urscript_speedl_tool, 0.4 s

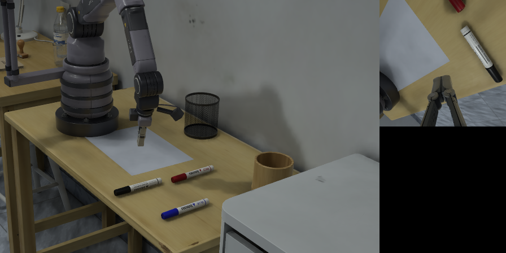R -100 694 1526, -11 92 38, 17 39 -90, 0. Camera 820, 2 39 92, 100 -4 0

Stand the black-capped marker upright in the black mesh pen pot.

speedl(in_tool([-0.028, 0.032, 0.003, -0.12, 0.06, -0.19]), a=5)
rq_move(144)
